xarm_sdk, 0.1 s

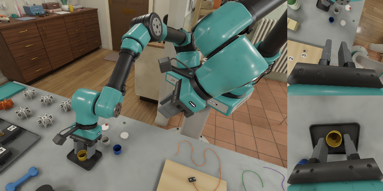R 842 26 823, 32 19 -93, 52 -85 0, 41. L 643 206 1049, 36 -52 -78, -81 -58 2, 20. Camera 894 404 1320, -52 -61 -60, -78 63 3
right.set_servo_cartesian([841.8, 26.3, 822.7, 179.9, -22.1, 31.3])
right.set_gripper_position(369)
left.set_servo_cartesian([642.6, 205.7, 1049.4, 178.7, -39.1, -53.6])
left.set_gripper_position(180)

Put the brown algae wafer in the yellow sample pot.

right.set_servo_cartesian([837.4, 23.4, 839.7, 180.0, -22.0, 31.2])
right.set_gripper_position(379)
